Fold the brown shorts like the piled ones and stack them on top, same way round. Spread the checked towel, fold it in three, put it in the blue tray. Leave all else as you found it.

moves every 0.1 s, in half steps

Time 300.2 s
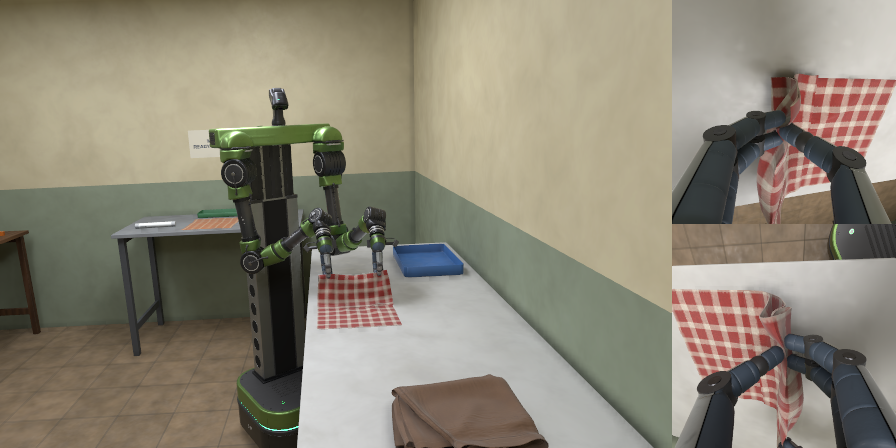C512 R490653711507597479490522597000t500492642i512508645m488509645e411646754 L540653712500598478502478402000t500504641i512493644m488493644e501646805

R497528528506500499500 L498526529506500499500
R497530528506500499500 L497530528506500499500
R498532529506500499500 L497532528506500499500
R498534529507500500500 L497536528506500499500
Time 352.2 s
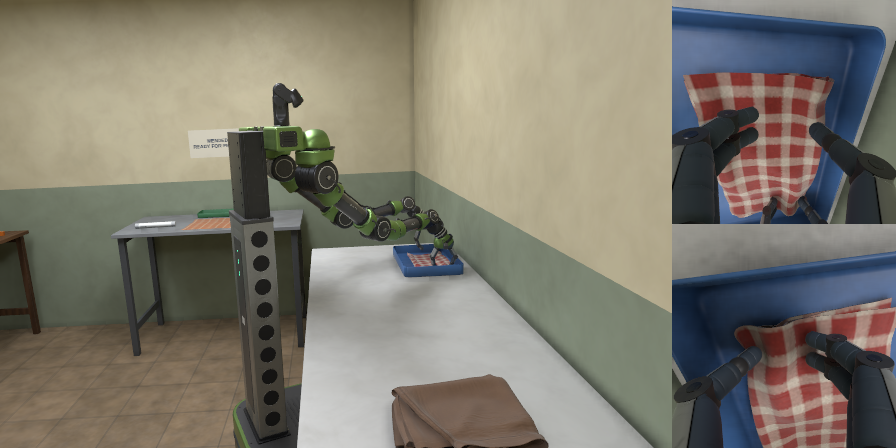C512 R621674791499600500400499500044t500469645i512530646m488529646e539612733 L614663844517599498598483497051t500535646i512467647m488467647e506615813

hold
Rt500498500i500502500m500503500
R494504498t500497500
R492502497t500495500i500504500m500505500
R492502497t500494500
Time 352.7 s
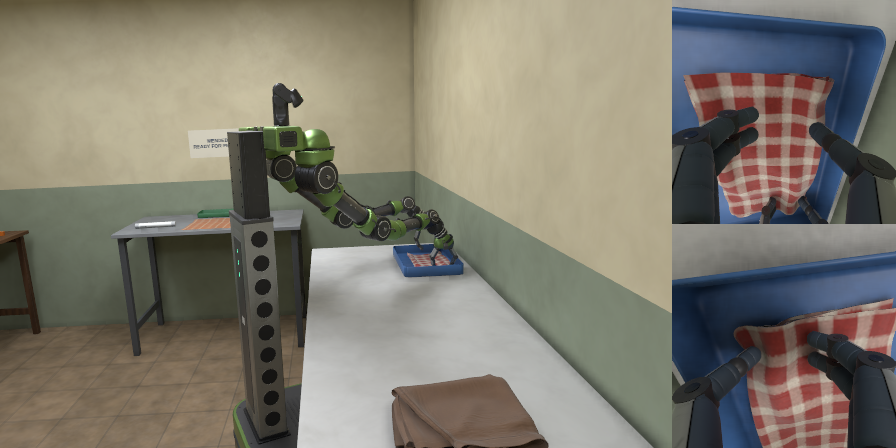C512 R621674791499600500400499500046t500468645i512531646m488531646e539612733 L614663844517599498598483497051t500535646i512467647m488467647e506615813

R492502497t500493500i500505500m500504500
R492502497t500493501m500503500
R491502498t500492501i500506500m500504500
R491502498t500493501i500506501m500504500
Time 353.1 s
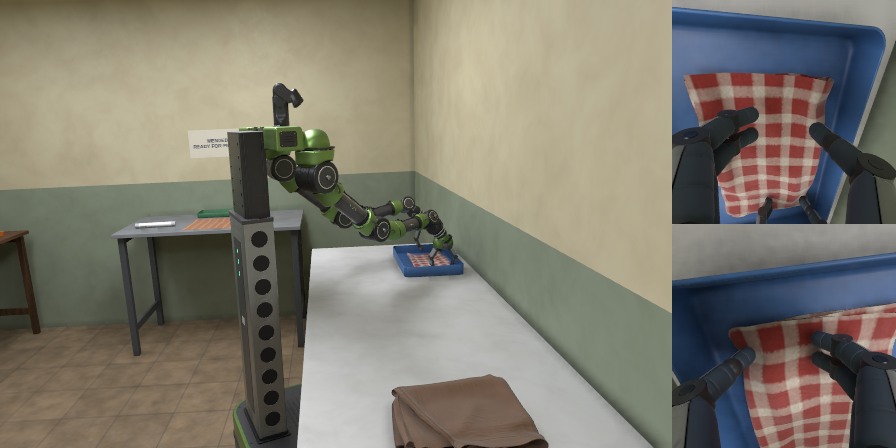C512 R620674791498600500400498500057t500461645i512535646m488536646e538613733 L614663844517599498598483497051t500535646i512467647m488467647e506615813

R492502497t500492500i500508500m500505500
R492502497t500493500i500508500
R492502497t500492500i500509500m500505500
R492502497
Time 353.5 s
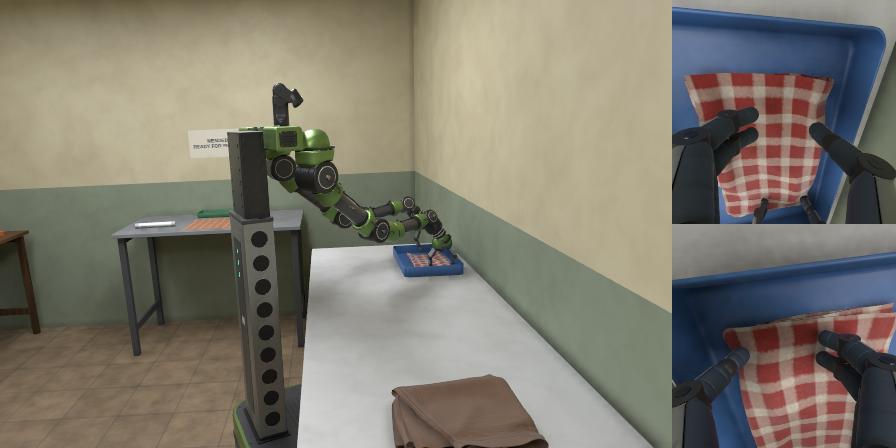C512 R619674791499600500400499500070t500455645i512543646m488540646e537614733 L614663844517599498598483497051t500535646i512467647m488467647e506615813

R492502497i500505500
hold
Rt500504500i500497500m500496500
R497498498498500499500t500512499i500490500m500491500
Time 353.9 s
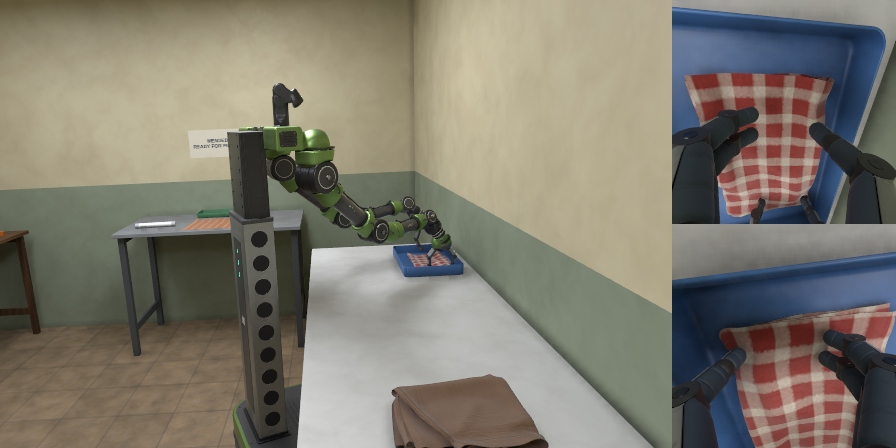C512 R619674791499600500400499500076t500452645i512547646m488543646e537615733 L614663844517599498598483497051t500535646i512467647m488467647e506615813

R495490496500500497500t500521498i500484499m500485499
R495480496500500493500t500521497i500484499m500485498
R495468496500500490500t500513498i500488499m500488499
R497458498500500490500t500486502i500509501m500513501
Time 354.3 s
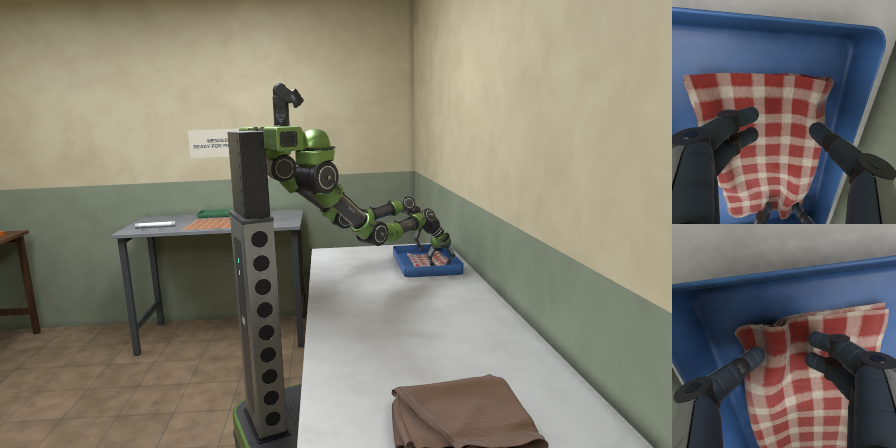C512 R618672790502600500400502500038t500474643i512531646m488527645e535617732 L614663844517599498598483497051t500535646i512467647m488467647e506615813

R496452499500500490500
R496450499500500490500t500484502
R496454499500500490500m500507500
R497470498499500492500
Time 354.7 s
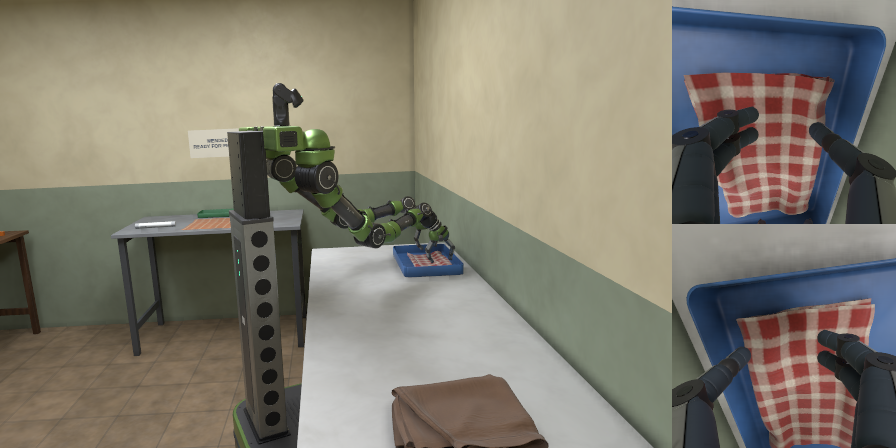C512 R618664790509600500400509500068t500457646i512542647m488542647e533619731 L614663844517599498598483497051t500535646i512467647m488467647e506615813

hold
hold
hold
R497492498501500498500t500498500i500502500m500502500 L497492498500500497500t500503500i500497500m500497500
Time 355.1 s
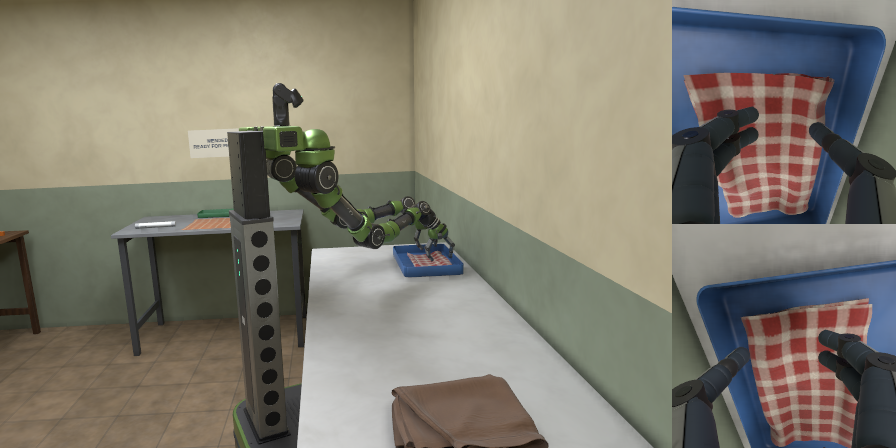C512 R618662790511599500401511500070t500456646i512543647m488543647e532620731 L614663844517599498598483497051t500535646i512467647m488467647e506615813

R494484498501500496500t500496500i500504500m500504500 L494482498501500496500t500504500i500496500m500496500
R490472497500500493500 L491470496t500505500i500495500m500495500
R485462496500500493500t500496500i500504500m500504500 L488460496501500496500
R480454493500500493500i500503500 L485452494501500496500t500504500i500496500m500496500
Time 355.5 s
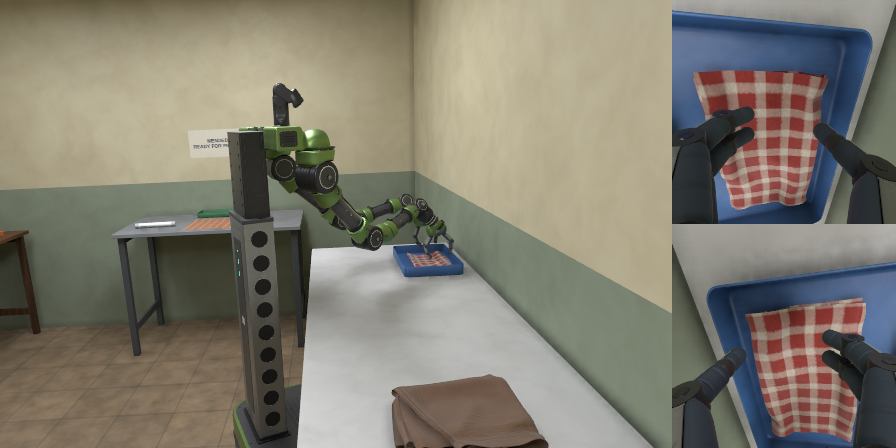C512 R617657790514599500401514500078t500452646i512547647m488547647e530621731 L613658844520598498598480497060t500539646i512462647m488462647e505617813

R479452491500500493500t500496500i500504500m500504500 L482448494501500496500t500504500i500496500m500496500
R476454492500500493500 L482448494502500497500t500504500i500495500m500495500
R474456491500500493500t500496500i500504500m500504500 L480454493502500497500t500504500
R470464487499500494500 L476462489501500496500t500504500i500495500m500495500
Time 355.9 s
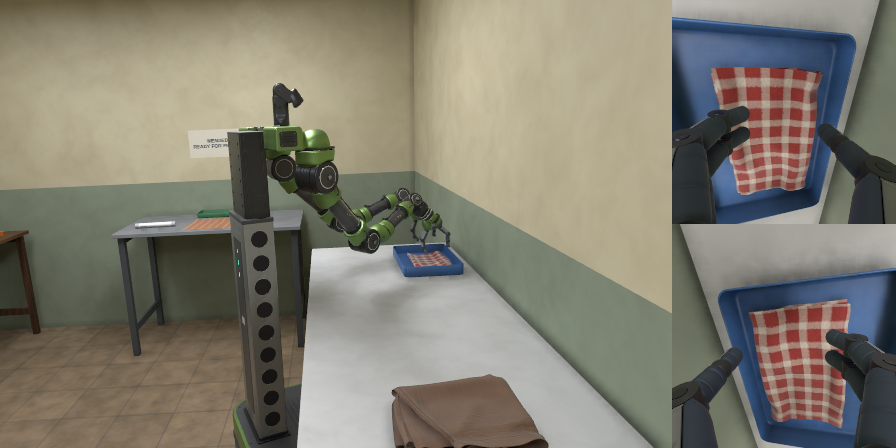C512 R613649789519598501402519500085t500448646i512550647m488550647e527624730 L610649843522598499597478496069t500544646i512457647m488457647e502620812

R466466485499500494500t500496500i500504500m500504500 L471466488t500504500i500496500
R456470479 L464468485500502497500t500505500i500495500m500495500
R448470473500500497500t500496500i500504500m500504500 L456470482500504497500i500496500m500496500
R438472466500502497500m500503500 L448470476t500505500i500495500m500495500
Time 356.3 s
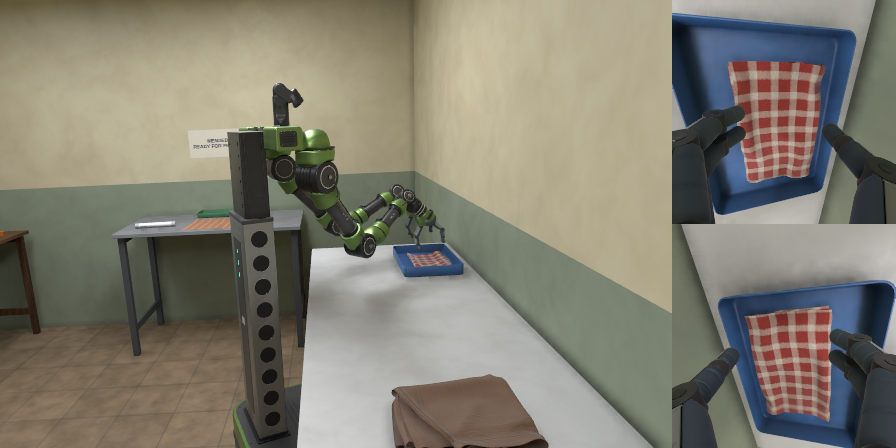C512 R605644785521598500402521500093t500444646i512554647m488554647e523628727 L603644840524597499597476495079t500549646i512453647m488453647e498624811

R431472458499502494500t500496500i500505500m500504500 L440470470500502497500t500504500i500496500m500496500
R424472455 L434470468500502497500t500505500i500495500m500495500
R419472451500500497500t500496500i500505500m500505500 L429472464500502497500t500504500i500496500m500495500
R415472446500500497500 L425472463500502497500t500505500i500495500m500495500
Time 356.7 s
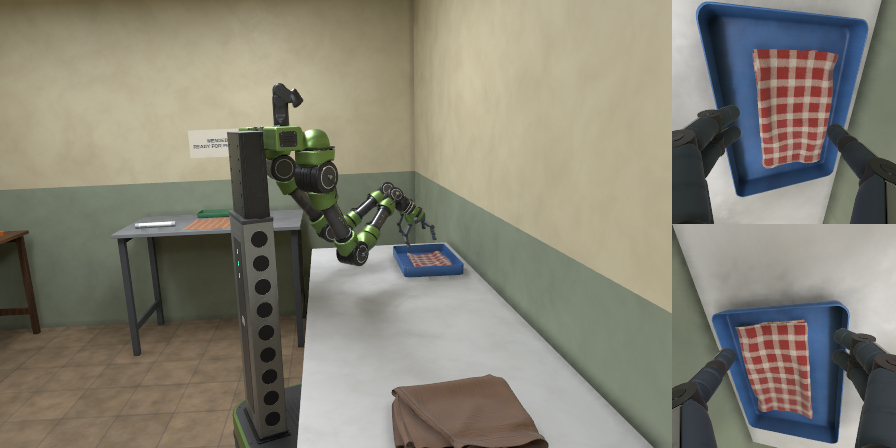C512 R592639777524597500403524500101t500441646i512559647m488558647e515634722 L592639835526596499596474494089t500554646i512448647m488447647e491630808

R412474444500500497500t500496500i500504500m500505500 L423474462500502497500t500505500i500495500m500495500
R409474441498500496500 L420474460500504497500t500505500i500495500m500495500
R406476442498500496500t500496500i500504500m500504500 L420474460500504497500t500505500i500495500m500495500
R406476442 L419476458t500505500i500495500m500495500
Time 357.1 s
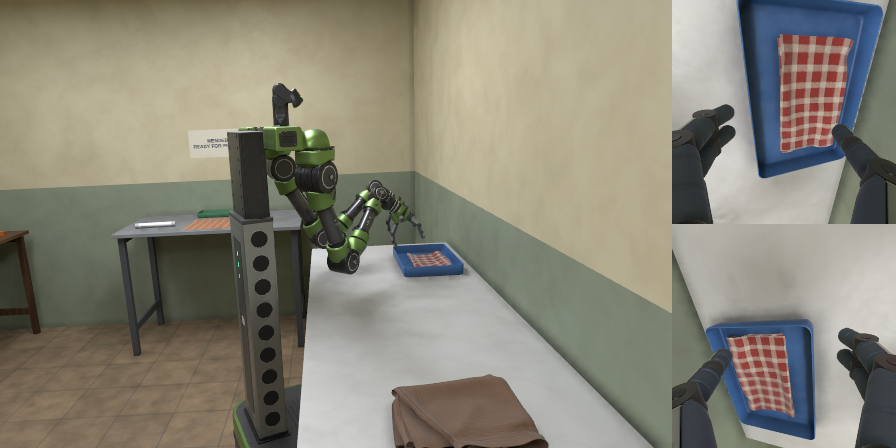C512 R578635768527596500404527500108t500437646i512562647m488562647e505640714 L580635829528596498596472493099t500559646i512443647m488442647e482636804

R408478440500502497500t500496500i500504500m500504500 L420476460500502497500t500505500i500495500m500495500
R412478441500502497500 L422478461t500505500i500495500m500495500
R412480444500502497500t500496500i500504500m500504500 L425480460500502497500t500505500i500495500m500495500
R417482447498500496500 L428482463498504499500i500495500m500496500
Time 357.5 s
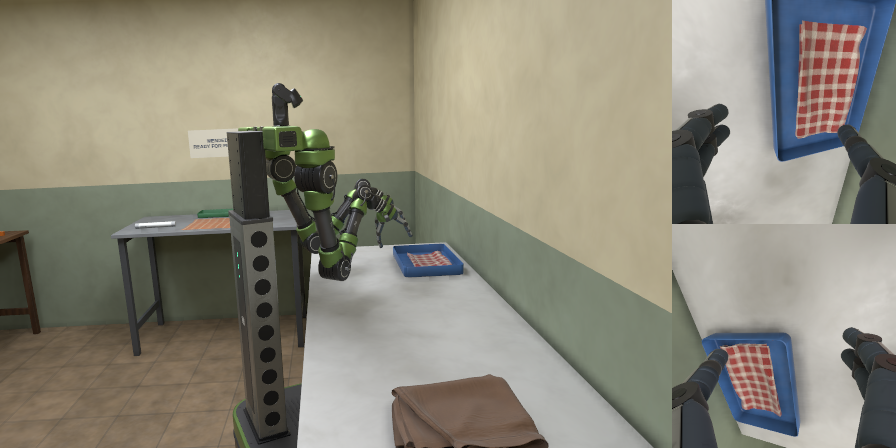C512 R562631758529596500404529501117t500433646i512566647m488567647e497644706 L566631822530595498595470492111t500565646i512437647m488437647e473641800

R423484449498500496500t500496500i500504500m500503500 L434484465498504499500t500505500i500495500m500495500
R431486455 L439484468500502497500i500496500
R439486458500502497500t500496500i500504500m500504500 L446486472500502497500t500505500i500496500m500495500
R447490465500502497500m500503500 L454488475500502497500i500497500
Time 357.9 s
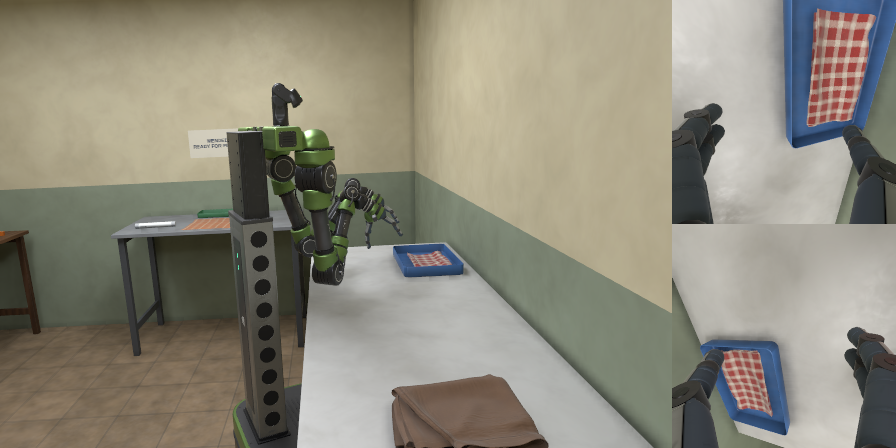C512 R549628749532595500405532501126t500428646i512572647m488571647e490646699 L554628815532595497594468490124t500571646i512430647m488430647e465643797

R455492471501502496500t500496500i500503500m500504500 L460492480500504497500t500505500i500495500m500495500
R469494479500500497500 L471494485
R478496486500500497500 L480496490500502497500
R489498492 L489496494
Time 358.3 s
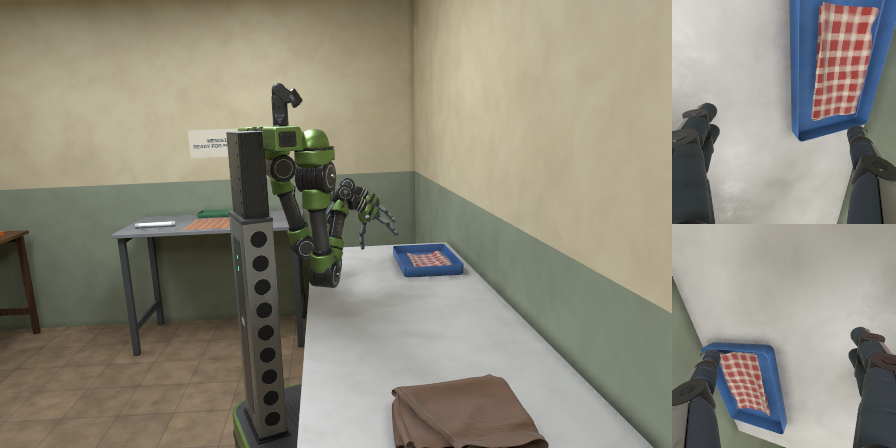C512 R543627745534594500406534502126t500424646i512574647m488574647e487646694 L549627813534594496593466489126t500575646i512426647m488426647e461644795

R494498495
R497498498
hold
hold
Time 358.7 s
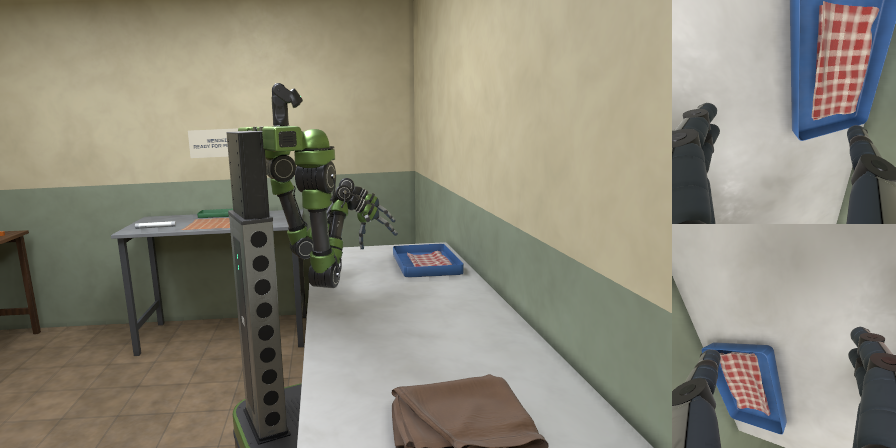C512 R543627745534594500406534502126t500424646i512574647m488574647e487647694 L549627813534594496593466489126t500575646i512426647m488426647e460645795

hold
hold
hold
hold
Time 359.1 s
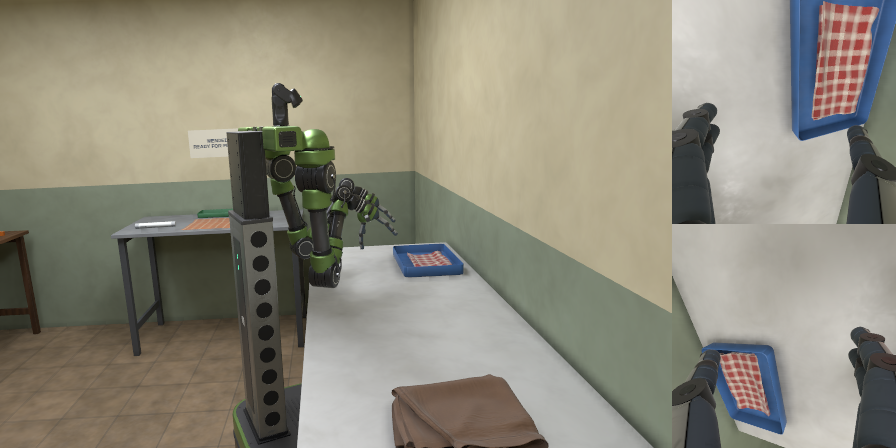C512 R543627745534594500406534502126t500424646i512574647m488574647e487647694 L549627813534594496593466489126t500575646i512426647m488426647e460645795

done
